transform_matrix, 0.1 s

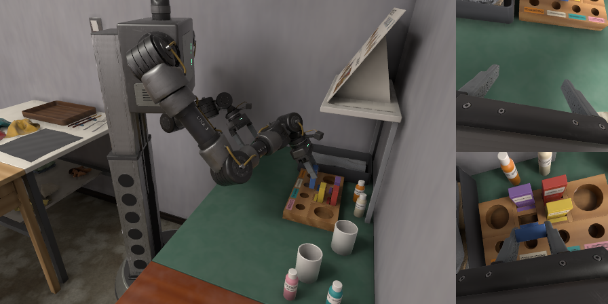R 603 -127 105, 51 -20 -83, -37 -93 0, 43. L 374 88 123, 55 -35 -75, -53 -85 0, 110. Base. Camera 287 -1082 668, -1 89 -45, 100 1 1
right matrix: 0.775 -0.370 0.512 0.603 -0.309 -0.929 -0.205 -0.127 0.551 0.001 -0.834 0.105; gripper: 0.043
left matrix: 0.640 -0.532 0.555 0.374 -0.399 -0.847 -0.351 0.088 0.656 0.003 -0.755 0.123; gripper: 0.110
base: 0.000 0.000 0.000

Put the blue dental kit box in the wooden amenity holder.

right matrix: 0.774 -0.371 0.513 0.620 -0.309 -0.929 -0.205 -0.124 0.553 0.000 -0.833 0.102; gripper: 0.038
left matrix: 0.640 -0.532 0.554 0.374 -0.399 -0.847 -0.351 0.087 0.656 0.003 -0.755 0.123
